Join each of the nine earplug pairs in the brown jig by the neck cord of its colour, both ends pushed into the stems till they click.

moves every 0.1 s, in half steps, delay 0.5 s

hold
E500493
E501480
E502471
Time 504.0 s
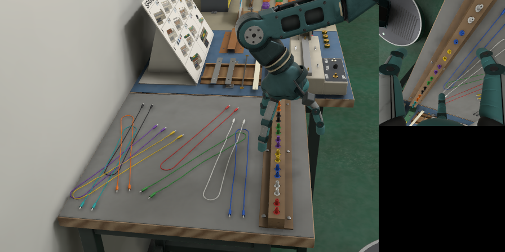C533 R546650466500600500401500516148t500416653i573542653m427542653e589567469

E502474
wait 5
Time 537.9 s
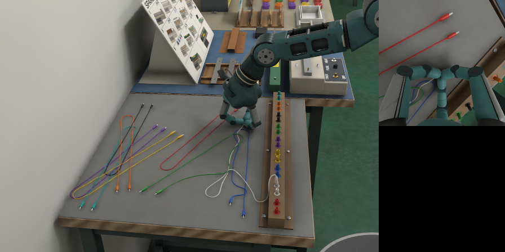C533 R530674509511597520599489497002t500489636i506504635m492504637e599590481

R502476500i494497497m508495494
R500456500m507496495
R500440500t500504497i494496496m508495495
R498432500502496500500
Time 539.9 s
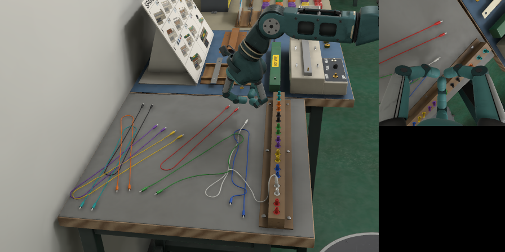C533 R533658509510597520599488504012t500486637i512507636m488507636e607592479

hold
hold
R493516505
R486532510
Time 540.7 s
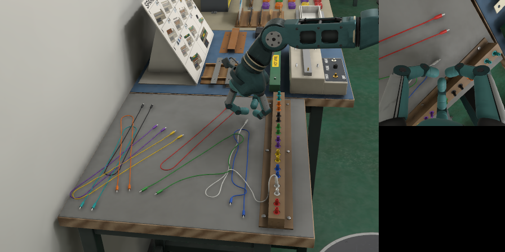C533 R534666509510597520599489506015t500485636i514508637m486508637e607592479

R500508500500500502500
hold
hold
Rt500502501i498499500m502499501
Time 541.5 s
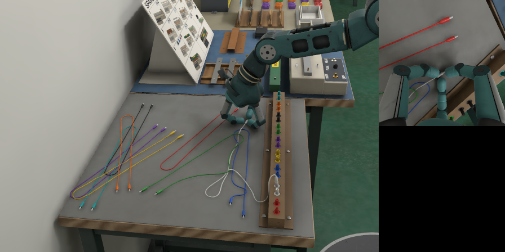C533 R531674512509597520599489506014t500485636i514508637m487508636e601590482

Rt500499500m499500500
Rt500500499i499500500m501500500
Rt500503499i499499499m503498498
Rt500504498i497498498m505497497
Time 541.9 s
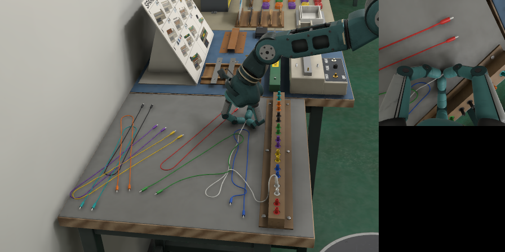C533 R531674512509597520599489506006t500489637i510506637m490506636e601590482

R502504498i496498497m506497496
Rt500505497
Ri495497496m507496495
hold
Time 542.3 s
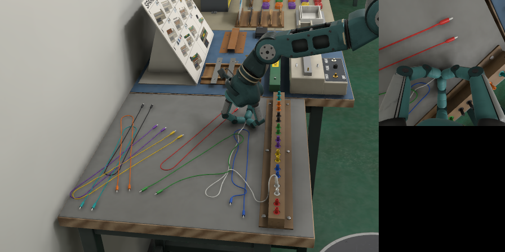C533 R531674512509597520599489506004t500489636i507504636m490506637e601590482

hold
R502492498
R502478498
R500458500t500504498i497498498m505497497
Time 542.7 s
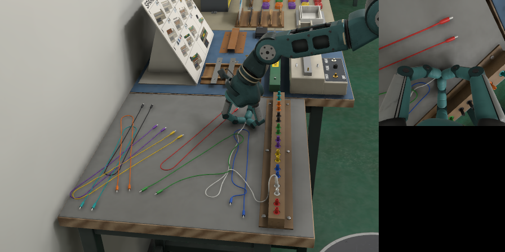C533 R531674512509597520599489506003t500489636i507504635m491505636e601590482

R498440500
R496420499502492500500t500504497m505497496
R489410498508480501500i496498497m506497496
R472428492521450503500i495497497m507497495
R456456489535420502500t500505496i495497496
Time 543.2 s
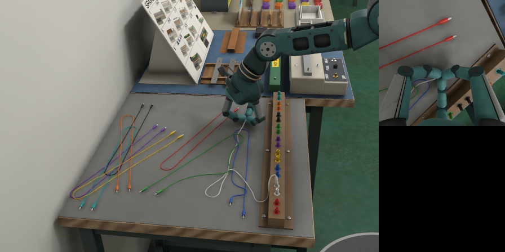C533 R531671511509597520599489506002t500490636i507504635m491505636e602591481

R447472488544408497500
R445478487549408492500
R444480481550408486500
R447482472549410480500
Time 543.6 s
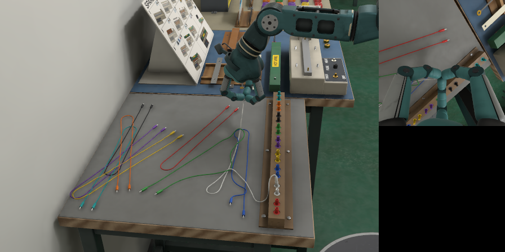C533 R529653511505596526598490517002t500490636i507504635m491505637e606592480

R446482458547410476500
R447486448544410472500
R448488434540406473500
R453490423539406475500
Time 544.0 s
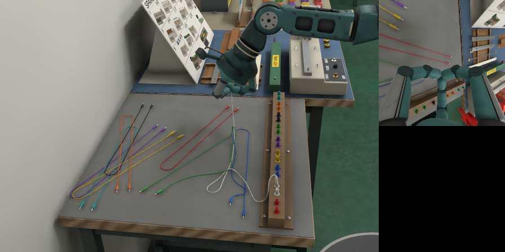C533 R519648509484585550572475565002t500490636i507504635m491505637e605591478

R455492412537404480500
R458494404536402484500i495497497m507497495
R467498398538404486500m507497494
R479502396544406485500m507497494
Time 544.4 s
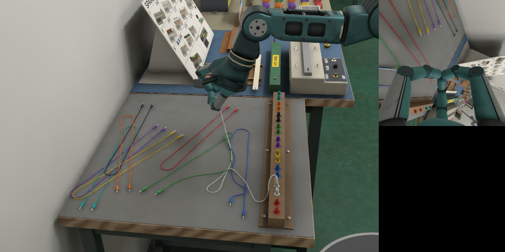C533 R505643499456568558503437577002t500490636i507504635m491505637e598590476

R491506396546406482500m507497494
R503510394547408480500m508497494
R517516396545408478500m508497494
R528518398542408475500m508497494
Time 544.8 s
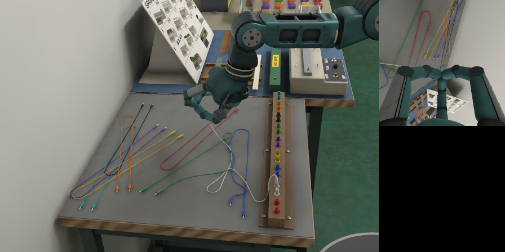C533 R495641479430563534449423537002t500490636i507504635m491505637e592588472

R541522404540408473500m508497494
R550522409536406472500m508497494
R557522418536404472500m508497494
R561520427536404474500m508497494
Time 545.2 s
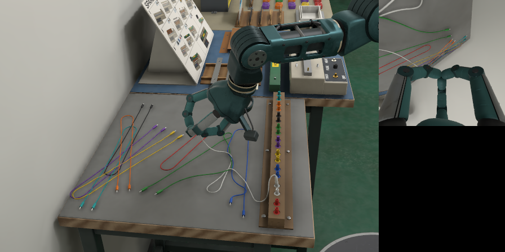C533 R494643455425566504436430467002t500490636i507504635m491505636e589586466

R563516439536404474500m508498494
R565512451539406475500m508498494
R569508466540408473500i496498497m507498495
R571506478542410471500i495498497m508498494
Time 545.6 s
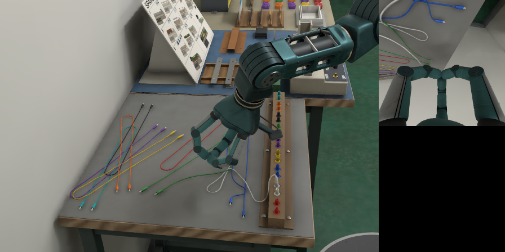C533 R504648433447582480469459414002t500490636i507504635m491505636e588585459

R571502488543410465500t500503497i497499498m506499496
R570502496542414459500m506499496
R567502499535420456500m506499496
R559502498527430457500m506499496
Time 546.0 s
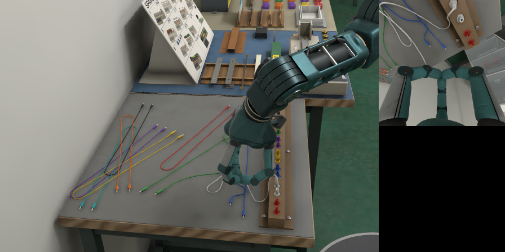C533 R519652421481596480532487406002t500490636i507504635m491505636e589584453

R543510501519452466500m506499497
R526516500511472478500m506499497
R512512500504486489500m506499496
Rm505499496
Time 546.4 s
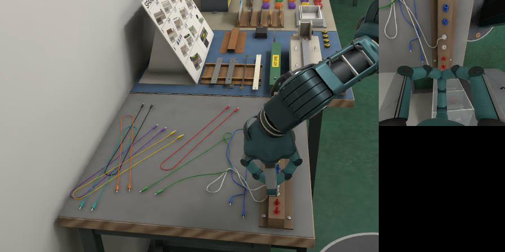C533 R535653420513599510582495443002t500490636i507504635m491505636e590583448

Rm505499496
R500500500498502500500m505499496
Rm506499496
R499502504t500503498m506499496
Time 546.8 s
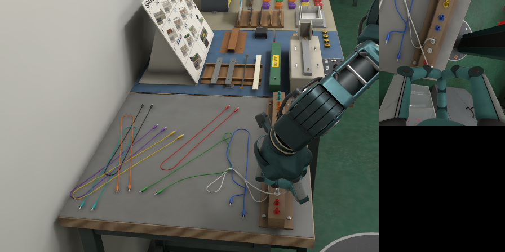C533 R544655420528592528593481469002t500490636i507504635m491505636e589580443

R494506523m506499496
R487510545m506499496
R483520558i497498498m506499496
R485530555m506499496
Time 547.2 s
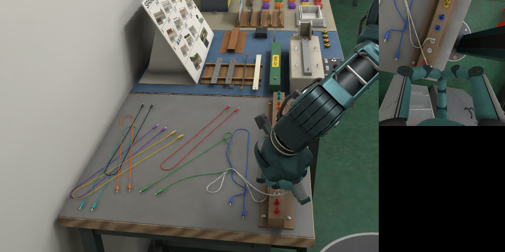C533 R544655420528591529594480471002t500490636i507504635m491505636e589580443

R491534534m506499496
R498534511m506499496
R500526498m506499496
R502518498500500500500
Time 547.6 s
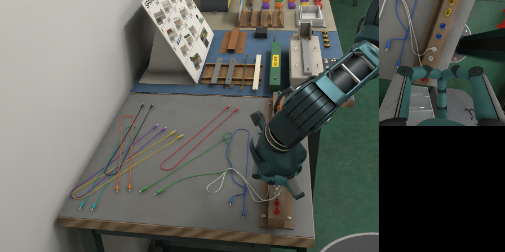C533 R542656425529592529594480471002t500490636i507504635m491505636e590582446

R502514500
R500516500t500504499i495497497m505497497
R500518498t500504498i495497496m506497496
R499518496i495497496
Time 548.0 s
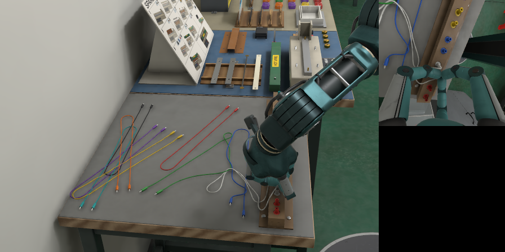C533 R540664432529591528593480471002t500490636i507504635m491505636e588582449

R497512494
R492508491
R490506489
R489506486
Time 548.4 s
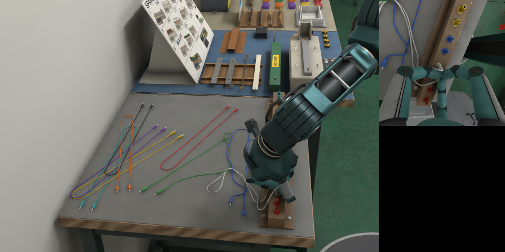C533 R540666433528592528594480471001t500490635i506504635m492505635e587581447

R490506487
hold
hold
R497502494t500509495i489494492m510494493
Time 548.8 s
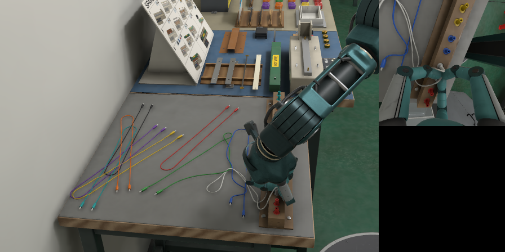C533 R540667432529591529593480471002t500490634i507504635m492505634e586580446

R500496498t500513491i483490486m516491487
R502486500t500515489i482490483m518490484
R502476502
R504466501497504509500t500513491i485491486m518490485
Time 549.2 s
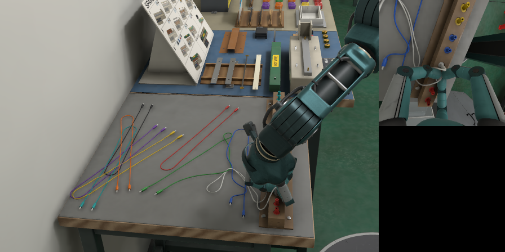C533 R540667432529591529593479471002t500490635i508504635m492505634e584579445

R502460502493512519500t500510493i489494489m514492489
R502472500485526535500t500511493i488493489m515491488
R500490498478538548500t500512491i486492486m517490486
R497502496470544554500t500514489i484491484m518489483
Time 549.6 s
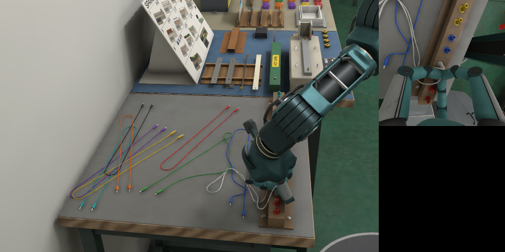C533 R540665432529592528593480471000t500491635i506503635m492505635e587581447

R497502494468544550500i483491483m519489482
R497502496470536539500
R498502498477526530500
R498500498486514516500t500511492i487493488m516490487
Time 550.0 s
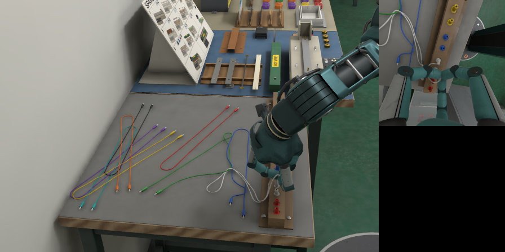C533 R540659431513598517591495459000t500491635i506503635m492505635e596587454

Rt500510493i489494489m514491488
hold
Rm514491488
hold
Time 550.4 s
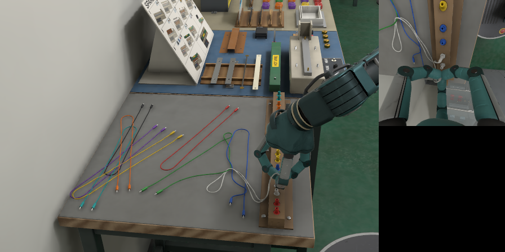C533 R538659430481598496574511434000t500491635i506503635m492505635e609592463

R500504502
R498516500503502493500
R495526497504502489500
R495524497
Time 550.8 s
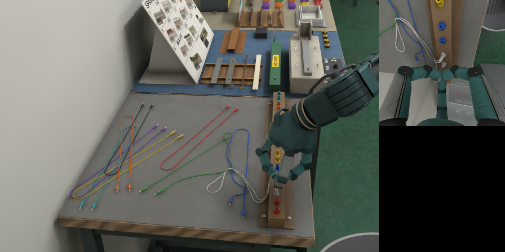C533 R538659430477597493571512430000t500491635i506503635m492505635e612592465

R498516498
R502508502
R505506503i488494489m515490487
R505506503t500512492i486493487m517489485
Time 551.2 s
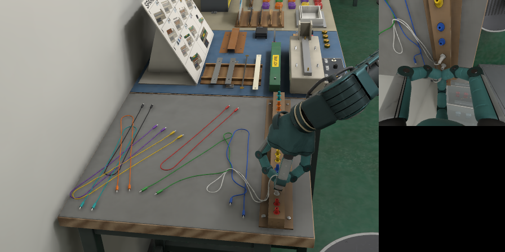C533 R538661430480598494571511430000t500491635i506503635m492505635e610592464

R505508503t500513490i484492485m518488483
R502510502t500514490i483492484m519488482
R500512502i483492484m519488482
R500512502i483492484m519488482
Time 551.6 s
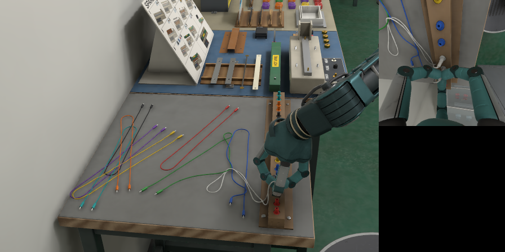C533 R537664429481598495571510430000t500491635i506503635m492505635e608591462

R502512502
R502514502i483492484m519488482
R502516502i483492484m519488482
R505518503502500498500i483492485m519488483
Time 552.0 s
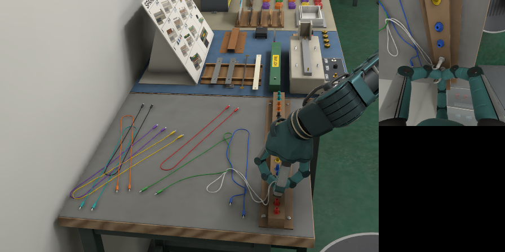C533 R538664429481598495571510430000t500491635i506503635m492505635e608591463

R505516503i483492485m519488483
Ri483492485m519488483
Ri483490484m519489484
hold
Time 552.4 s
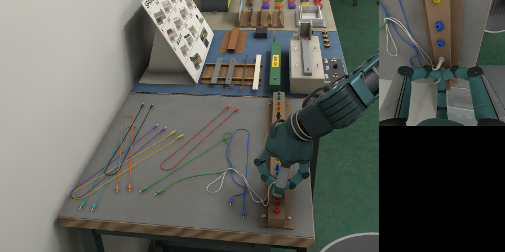C533 R537665429481598494571510430000t500491635i506503635m492505635e608591462

hold
R503510504t500510493i488493489m514492489
R502504502t500503498i496498497m505497497
Rt500499500i501500500m500500501
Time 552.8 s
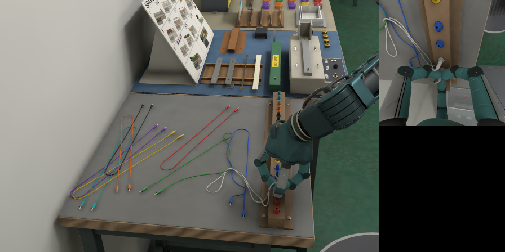C533 R538665429481598495571510430000t500491635i506503635m492505634e608591462

R500502500500500498500t500499500m499500500
R500498500502500489500t500498500i502501500m498501500
R500494500505500481500t500498500i503502500m498501500
R498492500506500477500t500498500m498501500
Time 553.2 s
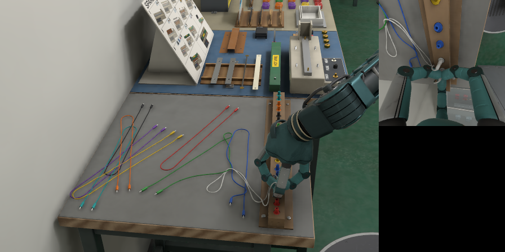C533 R538665430481598495571510430000t500491635i505503635m492505635e608591462

R498492498506500477500t500498499
R498494498506500485500t500499500i503502501
R500498500i503502501m499500501
Rt500500501i503502501
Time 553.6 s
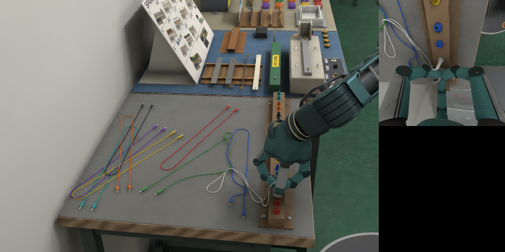C533 R538665430487599496571507430005t500488636i507504635m490506635e607591462

Rt500502501i498499501m501499501
Rt500504501i496498501m503498501
Rt500505500
Rt500505500i495497500m504498500
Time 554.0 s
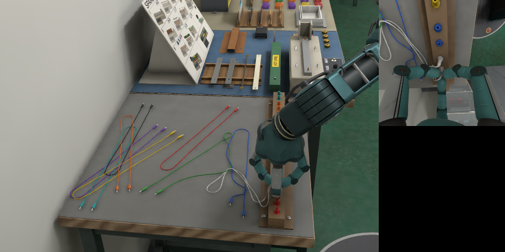C533 R538663429500600500572500430010t500486635i510506635m488507635e600589457

Rt500500499i497498500m501500500
Rt500504496i494496494m507496494
Rt500509492i489493488m514492487
Rt500513490i485491485m518490484
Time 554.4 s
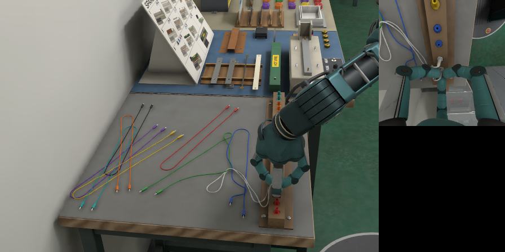C533 R538663430500600500572500430006t500488637i509505637m490506637e600589457

Rt500510493i489493489m514492489
R500504500t500510494i489494491m513493490
R502508502
R502510502
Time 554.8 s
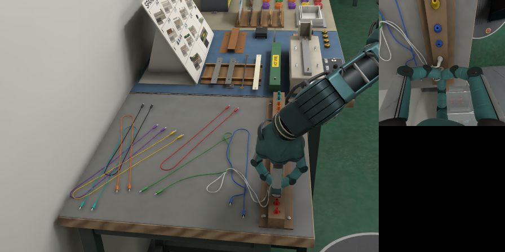C533 R538663430500600500572500430001t500490636i505503635m491505636e600589457

R502512502t500511492i488493488m515492488
R502512502t500512491i486492487m516491486
R504512501t500513491i485491486m518490485
R504512501t500513491
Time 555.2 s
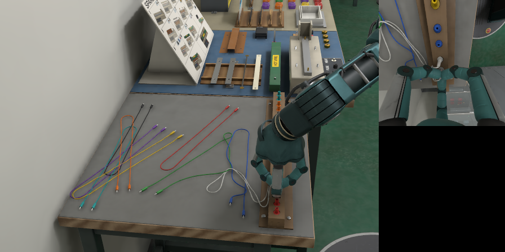C533 R538664430500600500572500430001t500490636i505503635m491505636e600589457

Ri485491486
hold
hold
R502508502t500511492i487492488m515491487
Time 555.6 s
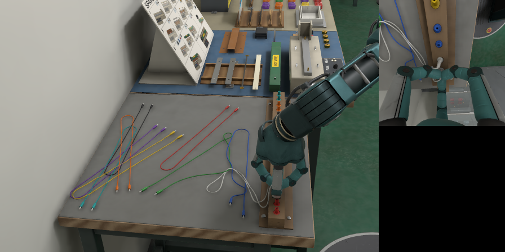C533 R538664430499600500572501430001t500490635i505503635m491505635e600589457

R502506502t500503497i496498495m507496494
R502504502t500493500i508504500m496502499
R502502502t500490501i512507502m492505501
R500498500t500490502i513508503m491505502
R500492500i507504502
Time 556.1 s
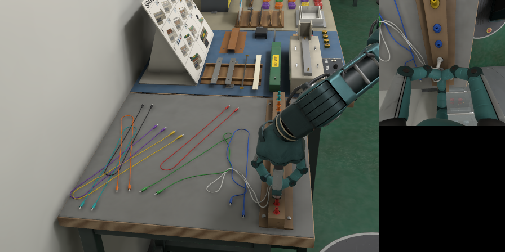C533 R538664430499600500572501430001t500490635i505503635m491505635e600589457

R500476500t500499501m498501501
R498458500498500500500
R483450505492498501500t500501500
R465452508484496503500t500504500i498499500m502499500
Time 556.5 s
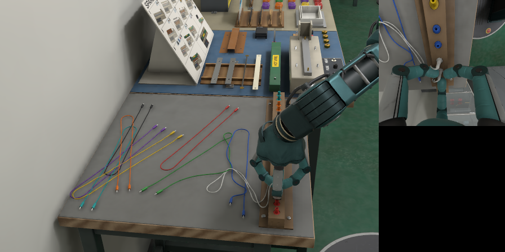C533 R538665430500600500572500430016t500482636i513508635m486508635e600589457

R439472508477496506500t500502499i498499499m502499499
R420492505475498506500t500506496i492496495m508496495
R427498502481498505500t500502500i497498500m503498500
R447500501487498504500t500504498i495497497m505497497
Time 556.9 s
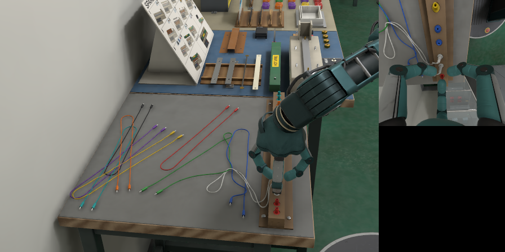C533 R538658430499600499572500430024t500480637i517510636m483510636e602589458

R476500500t500499502i501501503m499501503
R494500501t500502499i497498499m503498499
Rt500506497i492495495m508495495
Rt500499501i502501501m498501501
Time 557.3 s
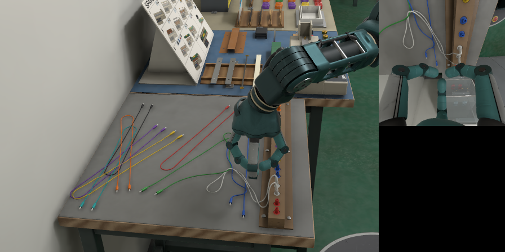C533 R524653431496598483574491433014t500485634i513507634m487507634e598589461

R500500500 B501500500
B507500500
B514500500
B516500500
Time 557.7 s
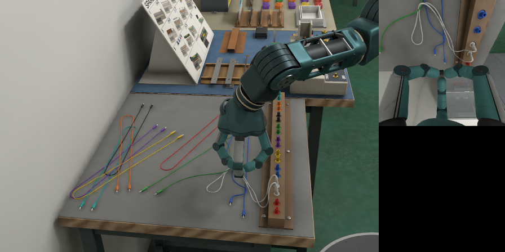C533 R519653431495598479574489434011t500486635i512507635m488507635e594587461

B510500500
hold
hold
hold
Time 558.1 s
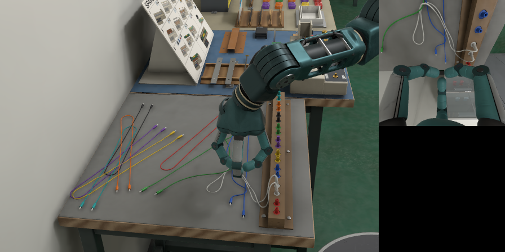C533 R518653431495598479574490434013t500485636i513507636m487507636e593587461

R506522499
R502550500
R500556498
R502548498498498500500
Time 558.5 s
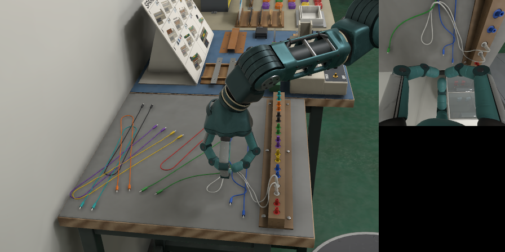C533 R513653432495598479574489434014t500485636i513508636m487508636e588587462

R506526499
R506506501
hold
hold
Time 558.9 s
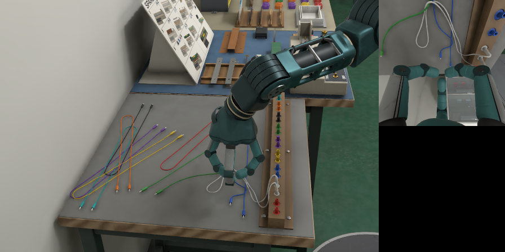C533 R514660431495598479574489434014t500485636i513508636m487508636e588587461

hold
hold
R498502500
R498500500
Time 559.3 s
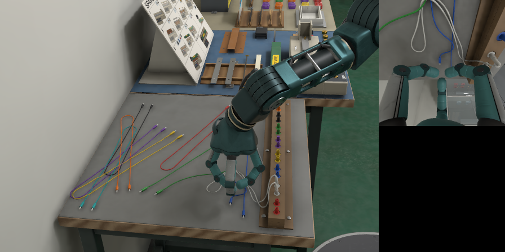C533 R515664431495597478575489435014t500485636i513508636m487508636e587587461

hold
hold
R498500500
hold
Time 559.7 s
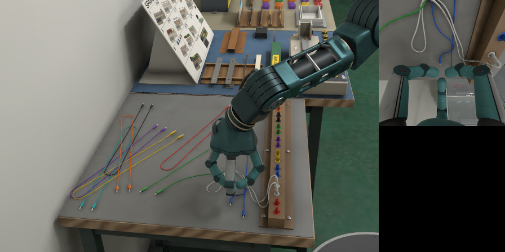C533 R515665431495597478575489435014t500485636i513508636m487508636e587587461

R498510498
R496528499
R496538499
R496538499500502500500
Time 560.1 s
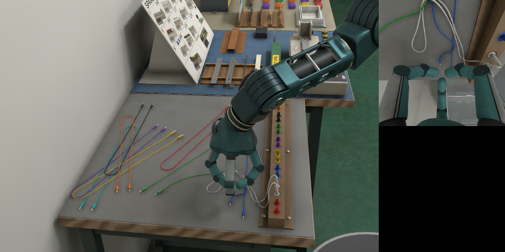C533 R514665431495597478575489435014t500485636i513508636m487508636e587587461

R498530498
R500520498
R500512500
hold
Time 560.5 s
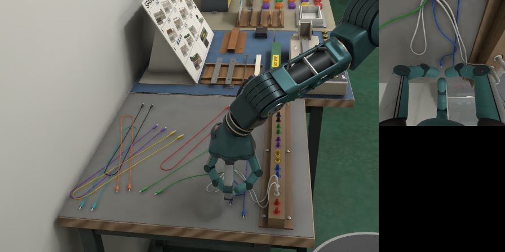C533 R514669431495597478575489435014t500485636i513508636m487508636e585586460

Ri500500501
Rt500499501
Rt500504501i497498501m504498500
hold
